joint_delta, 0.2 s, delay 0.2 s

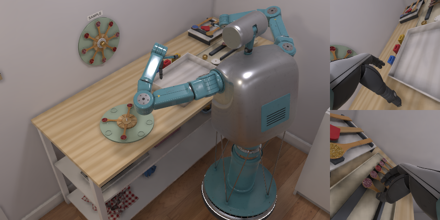R joints 117 36 -115 86 71 -94 125, 610 -318 862, 0 -1 -100, 26 -97 1, 31, tips 15 24 125, 24 70 125, 6 70 126. L joints 65 78 -28 132 79 -82 35, 457 305 972, 0 0 -100, -97 26 0, 96, tips 15 12 123, 21 -106 124, 4 -106 125. Torso joints 189. Base. Camera -893 1034 2120, 63 -36 -68, -51 -86 -2

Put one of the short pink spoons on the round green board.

R499496501498501499501501t500500500i500500500m500500500 B500500500
